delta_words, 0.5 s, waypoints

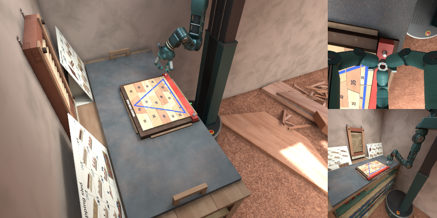R 12 777 1079, -7 100 -1, 100 7 3, 14, tips 0 -15 136, 13 7 135, -14 8 135. Base. Camera 872, 0 72 69, 100 -1 0

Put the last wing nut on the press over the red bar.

R right 1 down 5 near 1 tipaway 0 close 14t500501499i497500499m504498497 B500500500
